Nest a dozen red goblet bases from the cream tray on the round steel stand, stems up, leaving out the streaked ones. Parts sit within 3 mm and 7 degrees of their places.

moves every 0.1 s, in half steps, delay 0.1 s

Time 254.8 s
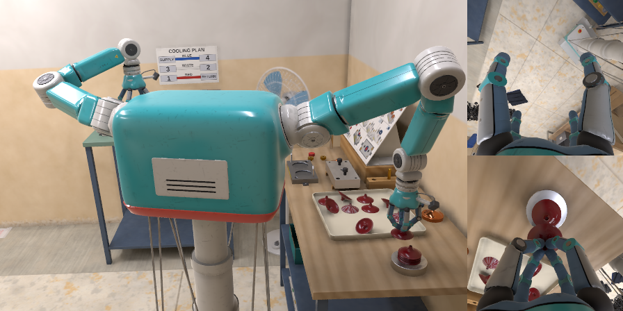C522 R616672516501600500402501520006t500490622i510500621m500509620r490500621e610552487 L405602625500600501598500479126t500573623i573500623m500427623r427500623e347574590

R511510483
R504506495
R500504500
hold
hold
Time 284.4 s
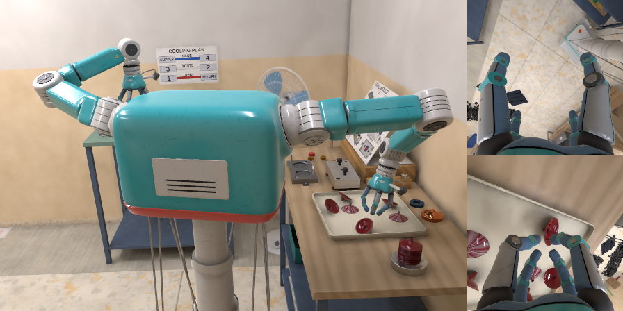C522 R605685564473596488409479536023t500481623i519500623m500518623r482500623e622584516 L405602625500600501598500479126t500573623i573500623m500427623r427500623e347574590

R489534496
R493520495t500505500i497500500m500496500r504500500
R497510497i496500500m500495500r505500500
R499504497t500505500m500495500r505500500
R498500499t500505500i496500500m500495500r505500500
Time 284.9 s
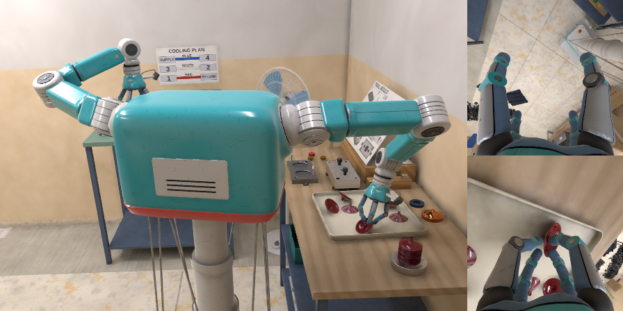C522 R603691563474596488409479536015t500486623i516500623m500514623r486500623e622588518 L405602625500600501598500479126t500573623i573500623m500427623r427500623e347574590

Rt500505500i496500500m500495500r505500500
Rt500505500i496500500m500494500r506500500
R501498498t500505499i495500500m500499499r501500499
R501498498t500501499i495500500m500500499r500500499
Ri495500500
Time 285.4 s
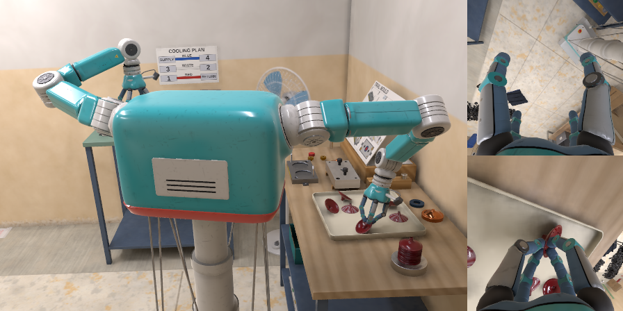C522 R603691563474596488409479536008t500491624i511500623m500513624r488500624e622588518 L405602626500600501598500479126t500573623i573500623m500427623r427500623e347574590

R501496498499500497500t500504498i497500498m500493497r506500497
R498488499500502487500t500508496i492500495m500487494r513500494
R498478499502504477500t500512494i486500491m500482491r518500491
R503472497504508461500t500512493i485500490m500482490r518500490
R511468498505512446500
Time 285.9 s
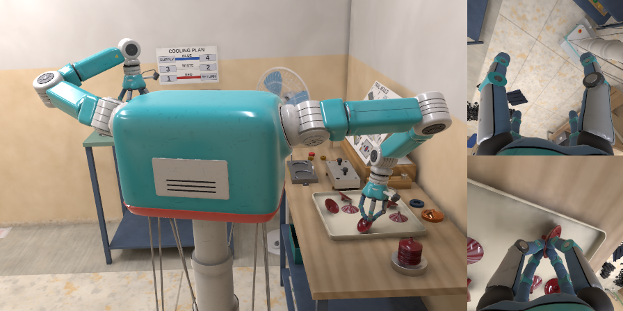C522 R604687563491599490408496539004t500492623i509500622m500510623r490500623e622584517 L405602626500600501598500479126t500573623i573500623m500427623r427500623e347574590

R521474501505512440500i486500492
R531482503505514438500t500511494m500484491
R537488505506514436500
R540494506506514436500
R541498504507514439500
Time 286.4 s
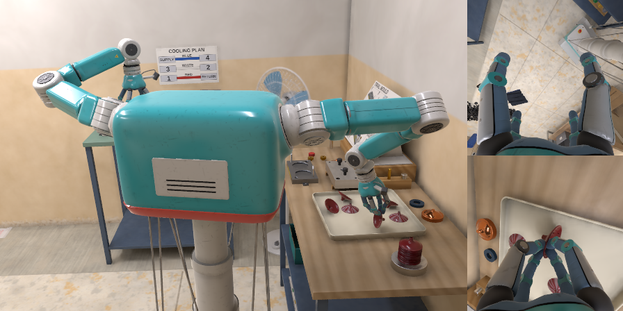C522 R614683564546589493425543551004t500492623i509500622m500510623r490500623e621589523 L405602625500600501598500479126t500573623i573500623m500427623r427500623e347574590

R540502502507512439500
R537508503505512438500e482562555
R531512503505512440500
R520514503504510455500
R509514499503506474500t500508495i489500494m499487493r513500493
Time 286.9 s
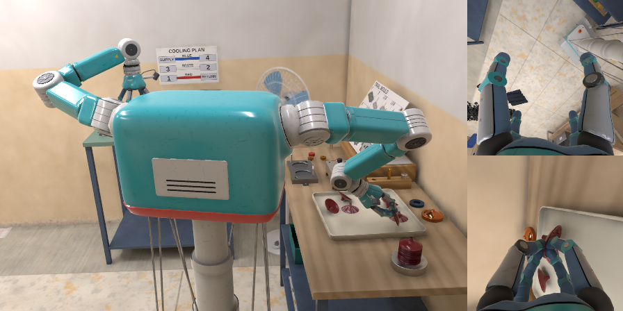C522 R624685565584554490462570561004t500492623i509500622m500510623r490500623e616605535 L405602626500600501598500479126t500573623i573500623m500427623r427500623e347574590

R503508497502502484500t500503498i496500498m500496498r504500498
R501504496t500499500i501500500m500501500r499500500
R498504499500502500500t500498500i502500500m500502500r498500500
R496502501502502507500t500500499i500500499m500500499r500500499
R494502500503500516500t500499500i501500500m500501500r499500500
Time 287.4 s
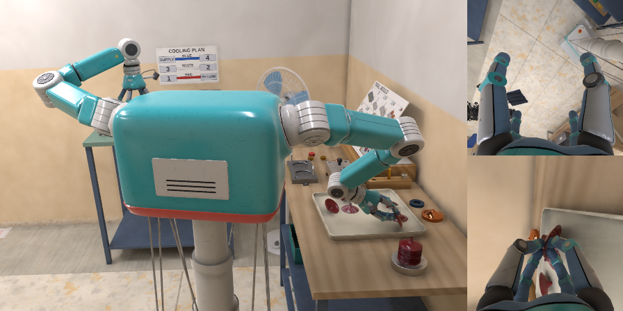C522 R624687565586550489467571563009t500490623i510500622m500512623r488500623e615608537 L405602626500600501598500479126t500573623i573500623m500427623r427500623e347574590

R490504498503500520500t500493500i507500500m500506500r494500500
R487506500504500525500t500484500i516500500m500515500r486500500
R487510500503500527500i516500500r486500499
R489512500502500529500t500492500i509500501m500508500r492500500
R489514500504500531500i502500501m500502500r498500500
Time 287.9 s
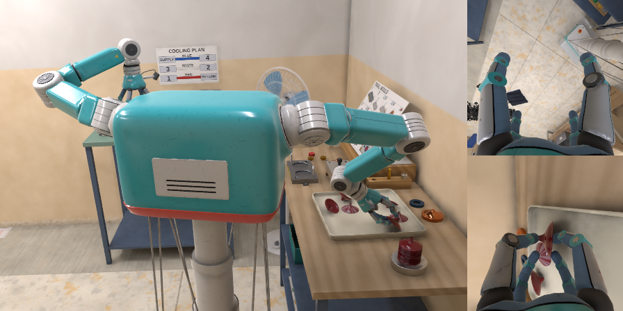C522 R621690565574566491453561564034t500476623i523500622m500524623r476500623e617604533 L405602626500600501598500479126t500573623i573500623m500427623r427500623e347574590

R485514499505500532500t500501500m500499500
R481514499505500534500
R474512501505500534500
R471504504505500532500t500503500i497500500m500496500r503500500
R487478502505500534500t500503499i495500498m500495498r504500498
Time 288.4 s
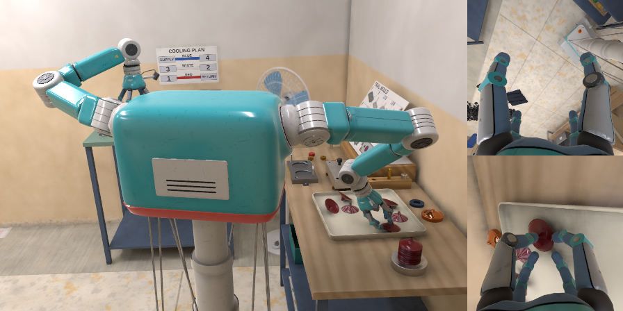C522 R614695566548588494436539566033t500477623i523500623m500524623r476500623e620598526 L405602626500600501598500479126t500573623i573500623m500427623r427500623e347574590

R505454498505500540500t500502500i497500500m500497500r502500500
R521448495504500542500t500504500i495500500m500496500r504500500
R532454495504500542500r502500501
R538464495505502538500t500504500m500497500r503500500
R537474497507502534500t500501499i497500499m500498499
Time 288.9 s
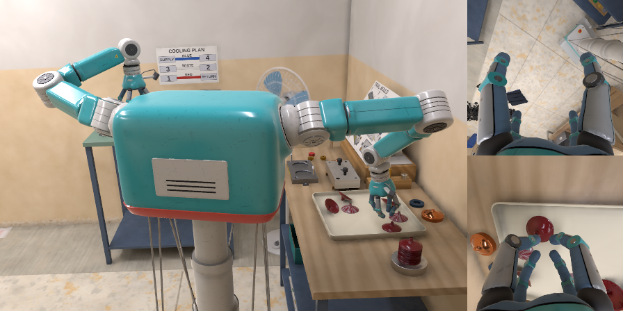C522 R618684565516599497427514567024t500482623i518500623m500519623r480500623e622584516 L405602625500600501598500479126t500573623i573500623m500427623r427500623e347574590

R527486495504500523500t500505498i492500497m500492497r508500497
R514496497502498511500t500501500i498500499m500498499r501500499
R505498498500500506500t500504498i493500497m500494497r506500497
R501498498499500502500t500507497i490500495m500490495r510500495
Rt500499501i501500501m500501501r499500501
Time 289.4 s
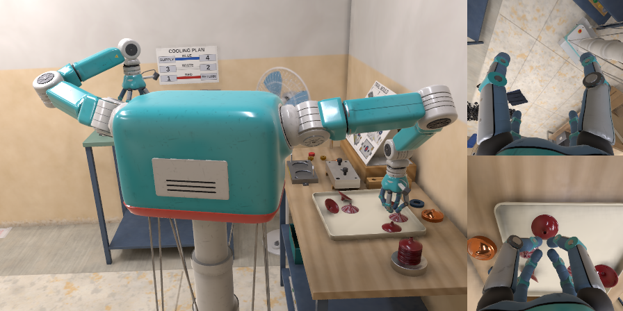C522 R623682565500600500426501567011t500487620i510500620m500511620r488500620e622580512 L405602626500600501598500479126t500573623i573500623m500427623r427500623e347574590

Rt500501500i498500499m500498500r502500500
Rt500495503i509500504m500508504r493500504
hold
R499504497
R499516497
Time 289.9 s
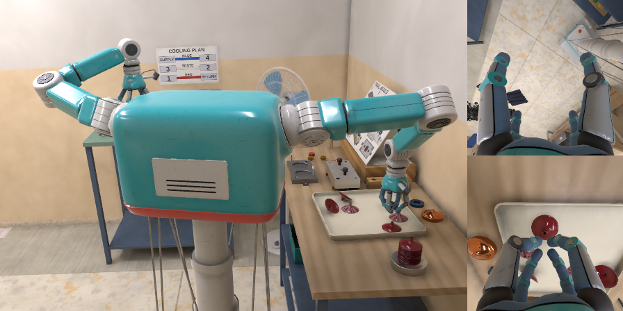C522 R623682565501600500426501567017t500484623i515500622m500515622r484500622e622580512 L405602626500600501598500479126t500573623i573500623m500427623r427500623e347574590

R499534496
R499548496502500501500
R501548496e499526519
R501534496
R500516500500500500500t500505500i495500500m500496500r504500500
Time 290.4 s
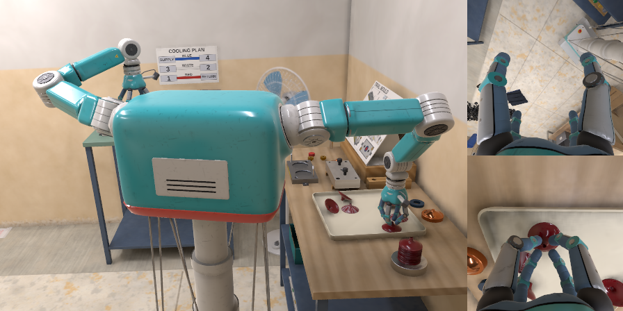C522 R623694565500600500426500567020t500484623i517500623m500517623r483500623e622586516 L406602626500600501598500479126t500573623i573500623m500427623r427500623e347573590

R499508497
Rt500505500i495500500m500496500
Rt500499499i500500499m500495500r499500500
R500504500t500504498i494500497m500496498r505500498
Rt500507497i490500495m500492496r509500496
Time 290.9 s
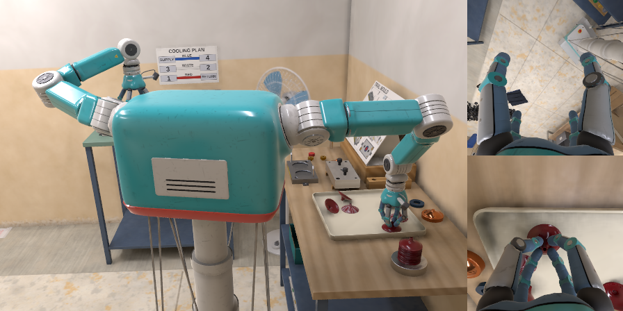C522 R622695565500600500426500567014t500486623i514500623m500513623r485500623e622587516 L405602625500600501598500479126t500573623i573500623m500427623r427500623e347574590

hold
R499494497
R496478499
R498450495500496500500t500503498i496500498
R497420484500492500500
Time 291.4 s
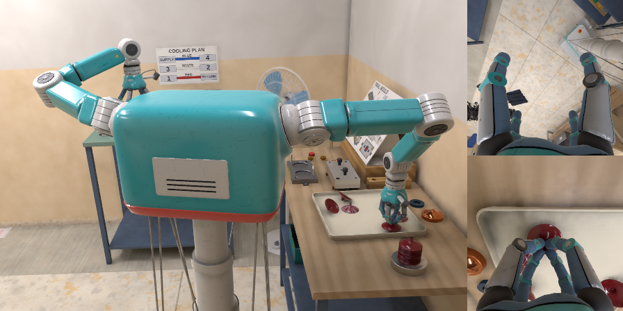C522 R622689564500600500425500566006t500490622i509500621m500509621r490500621e622584514 L406602626500600501598500479126t500573623i573500623m500427623r427500623e347574590

R495408460502488501500
R492414433502480501500
R490430411499474502500
R488448398499472502500
R489464390500470500500
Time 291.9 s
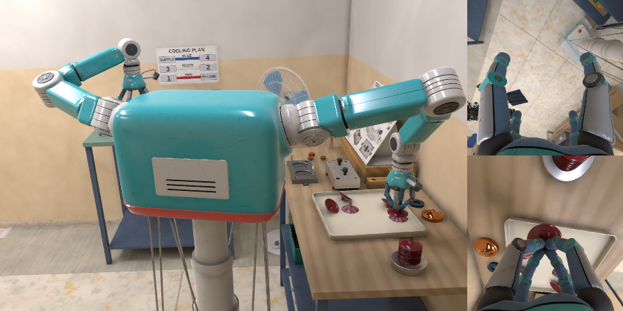C522 R620669545500600500414500551006t500490622i509500621m500509621r490500621e617563495 L405602625500600501598500479126t500573623i573500623m500427623r427500623e347574590

R489474385500468500500
R488482387500468500500e457448448
R488488393498470499500
R490496416497476501500
R495506445497482501500
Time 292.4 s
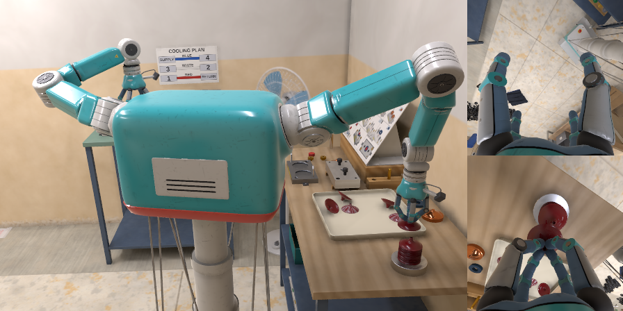C522 R618665516500600500403500525006t500490622i509500621m500509621r490500621e606549483 L405602625500600501598500479126t500573623i573500623m500427623r427500623e347574590

R499510472500490500500
R500508489500496500500
R499506497
hold
hold
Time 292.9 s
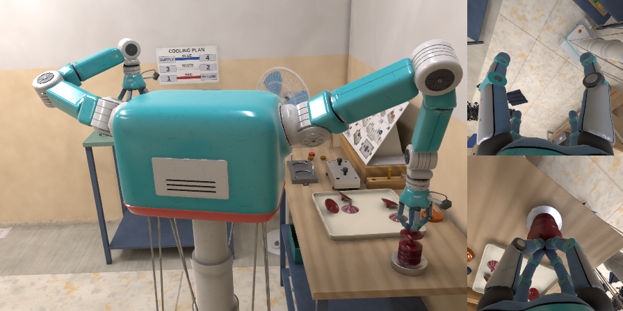C522 R618668513500600500402500520006t500490622i509500621m500509621r490500621e607549483 L405602625500600501598500479126t500573623i573500623m500427623r427500623e347574590

hold
R500512500
R502526501
R503530499
R501526498t500502499i498500499r503500499
R498514499t500501500i499500500m500499500r501500500
